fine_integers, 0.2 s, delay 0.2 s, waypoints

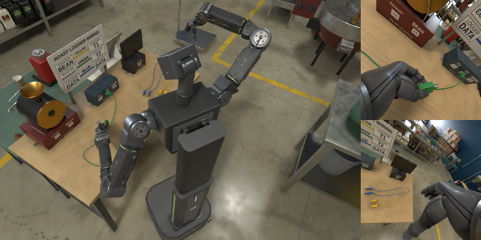R 487 -294 1361, 0 0 -100, 100 0 0, 81, tips 13 -10 103, 18 89 104, 3 89 105, -11 90 102, -24 88 86. L 432 297 946, 65 -69 -33, -47 -70 54, 8, tips 12 -29 105, 20 -49 105, 5 -49 106, -9 -36 47, -18 -35 43. Base. Camera -504 370 2096, 52 -34 -79, -49 -87 5
48668,-29404,136073,-22239,-22181,-5,8060,1253,-1028,10331,1775,8899,10427,330,8948,10526,-1055,8990,10218,-2367,8784,8576,43222,29724,94633,20673,-2104,11190,760,1207,-2923,10505,2015,-4948,10517,509,-4940,10558,-887,-3593,4689,-1827,-3474,4313,0,0,0

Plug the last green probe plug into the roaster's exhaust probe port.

48675,-29437,136074,-22251,-22185,-7,8060,1253,-1026,10332,1776,8898,10428,330,8947,10526,-1056,8989,10218,-2367,8783,8577,43722,36938,94574,18920,1870,11255,0,1511,-5120,9634,1826,-4003,10155,450,-3889,10059,-810,-3529,4731,-1772,-3396,4382,53,0,-4
